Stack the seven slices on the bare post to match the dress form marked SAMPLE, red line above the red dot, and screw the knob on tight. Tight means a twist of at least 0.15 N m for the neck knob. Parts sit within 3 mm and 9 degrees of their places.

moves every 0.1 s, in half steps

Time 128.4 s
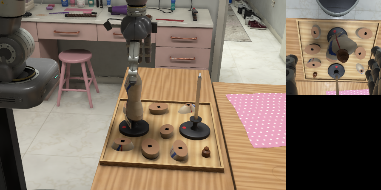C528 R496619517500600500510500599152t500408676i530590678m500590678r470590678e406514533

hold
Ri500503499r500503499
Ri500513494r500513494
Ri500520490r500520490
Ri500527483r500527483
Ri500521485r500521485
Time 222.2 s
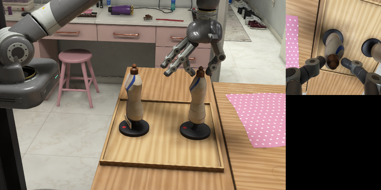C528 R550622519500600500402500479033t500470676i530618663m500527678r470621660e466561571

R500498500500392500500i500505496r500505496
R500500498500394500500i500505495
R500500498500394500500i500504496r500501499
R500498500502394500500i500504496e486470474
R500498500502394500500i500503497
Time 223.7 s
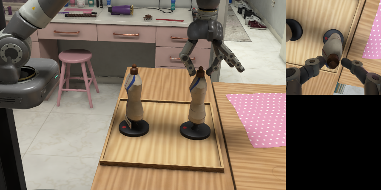C528 R550622519500600500598500521033t500470676i530617664m500527678r470624657e456539545

R500500500500396500500i500505496e496492482
R498500500500398500500i500505496
R498500502500398500500i500505496
R500500498500398500500i500505496
R500500500500400500500
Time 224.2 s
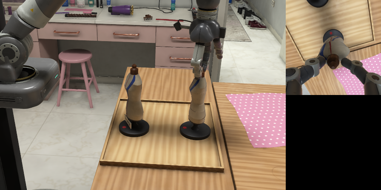C528 R550622519499600500534500594033t500470676i530624658m500527678r470624657e455537539

R498500500500400500500t500501500
R498500500500398500500t500505500m500496500
R500500500502398500500e496498484
R500500500502424500500t500505500m500496500
R500500500500466500500t500505500m500496500
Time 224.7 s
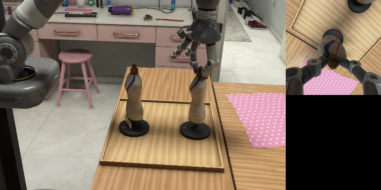C528 R550622519500600500452500588025t500475676i530623659m500523678r470624657e454536534

Rt500500499m500496500
Rt500501500m500499500
Rt500511496i500499500m500485494r500497503
R500500500500524500500t500521492i500496503m500471487r500493506
R500500500500566500500t500527488i500493506m500464481r500493506
R500498502500594500500t500524489i500494505m500465482r500492506
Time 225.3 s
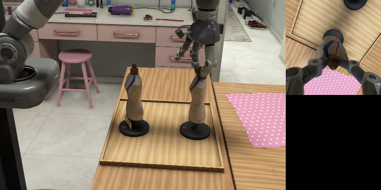C528 R550622519500600500474500597019t500477675i530615665m500520677r470619662e454536535

R500498502500602500500t500524490i500495503m500466483r500492506
R502498502500602500500i500495503m500467484r500492506
R502498502500602500500t500523491i500496503r500492505
R500498500500602500500i500493504r500492505e506508528
R500500498500602500500i500494504r500492505
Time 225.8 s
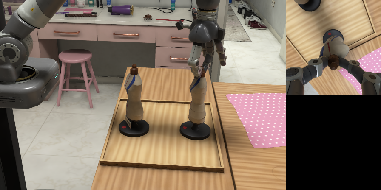C528 R550622519500600501567500574019t500478675i530608670m500520677r470607670e455538541

R502500500498602500500t500522491i500497501r500492505
R502500498500604500500i500497501m500468485r500494503
R500500498500606500500r500497501
R500500498500606500500i500495503m500469485r500498500
R500500498500608500500t500521491i500494503r500497501e510514532
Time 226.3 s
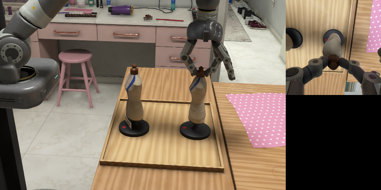C528 R550622520500600500598500481019t500478675i530601673m500520677r470599675e457540548

R500500498500608500500r500496502
R500500498500606500500
R500500496500606500500
R500502496500606502500i500498500
R498502498500608502500
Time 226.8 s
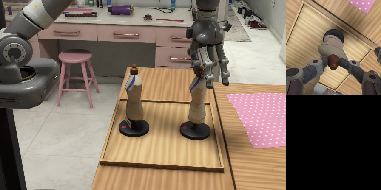C528 R550623519500600501533501406019t500477675i530595676m500520677r470595677e459545556

R498502498498608500500e512526538
R498504498498606500500
R498504500500606500500
R498504498500608500500
R498504498500606502500e518540532
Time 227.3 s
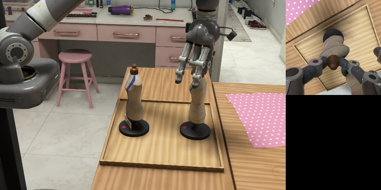C528 R550623519500600500434500425019t500478675i530594676m500520677r470595677e463552565

R498506500500606502500
R498506502500608500500t500522491m500468485
R498506502500608500500
R498506502500606502500
R500506502500606502500e522554520
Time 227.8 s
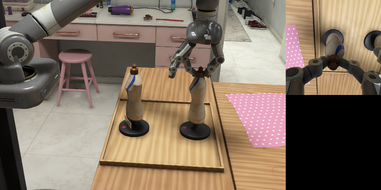C528 R550623519500600500402500519019t500478675i530594676m500520677r470595677e468564573

R500506502500606500500
R500506502500606500500
R500506502502604500500
R502506502502590500500
R502506502500574502500e516548502
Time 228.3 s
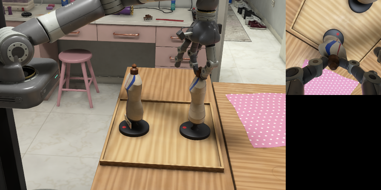C528 R550623519500600500461500592019t500478675i530594676m500520677r470595677e473577576

R502508502500556502500e516548500
R502508500500538500500e516544498
R502508498500518500500
hold
hold
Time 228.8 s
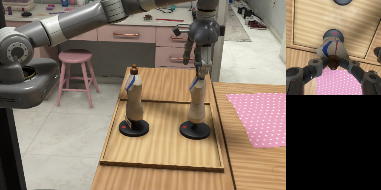C528 R550623520500600500491500600019t500478675i530594676m500520677r470595677e475585576

R502504498t500516494m500476491
R500502498t500505499m500493498
R500502498t500499500m500501500
R500500498t500498500m500502500
R500498498t500496500m500502500
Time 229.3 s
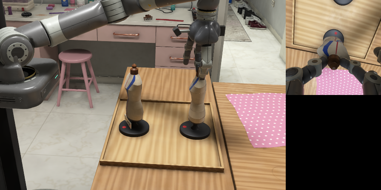C528 R550623520500600500491500600024t500476676i530594676m500523678r470595677e475585576

R500496498t500495500i500502499m500503500r500502499
R500488498t500487500i500516492m500513500r500516491
R500478500t500480500i500520489m500525499r500520488
R500460500t500482500i500516490m500519500r500519488
R500440500i500514490m500510500r500514490
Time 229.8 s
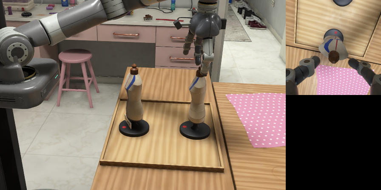C528 R550615520500600500491500600065t500456676i530613665m500545678r470615665e475581574

R498422498i500510492r500510492
R500412498t500497500i500508494r500507494
R500422500i500505496
R500440500
R500468500r500502499
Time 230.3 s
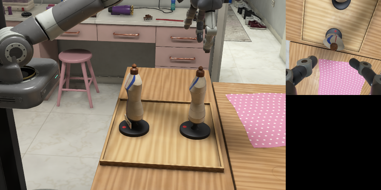C528 R550596520500600500491500600069t500453676i530624657m500546678r470624657e472567566

hold
hold
hold
R500500500
hold
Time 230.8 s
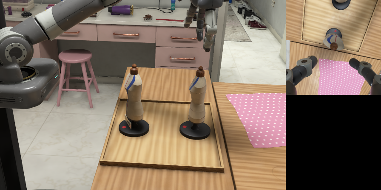C528 R550595520500600500491500600070t500453676i530624657m500546678r470625657e472566565

hold
hold
hold
hold
hold
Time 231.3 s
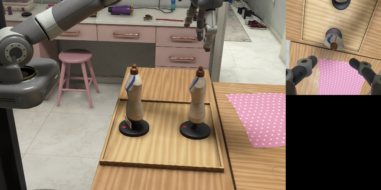C528 R550595520500600500491500600070t500453676i530624657m500546678r470625657e472566565

done
